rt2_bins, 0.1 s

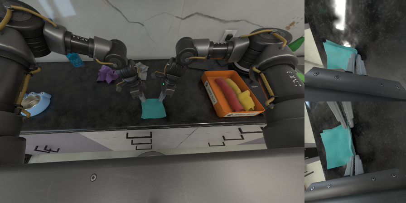R 466 -74 30, -15 29 -95, 99 2 -15, 3. L 467 29 30, -15 -29 -95, 99 -3 -15, 6. Base. Head -3 56. Camera 121 -4 521, 56 -3 -83, -5 -100 0

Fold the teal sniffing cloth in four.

0 129 128 126 128 126 128 254 130 128 126 128 128 128 237 128 128 128 128 128
